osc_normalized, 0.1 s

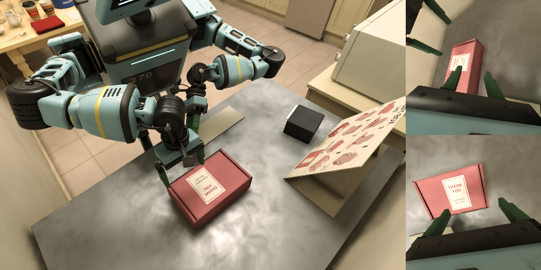R 584 -112 979, 13 0 -99, 11 -99 1, 110. L 446 -14 945, 62 -53 -57, -70 -6 -71, 51. Base. Camera 913 -232 1555, -55 31 -77, 52 85 -3

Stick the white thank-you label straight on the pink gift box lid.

[0.000, 0.000, 0.000, -0.005, -0.001, 0.000, -1.00, 0.000, 0.000, 0.000, 0.000, 0.000, 0.000, -0.53, 0.000, 0.000, 0.000]
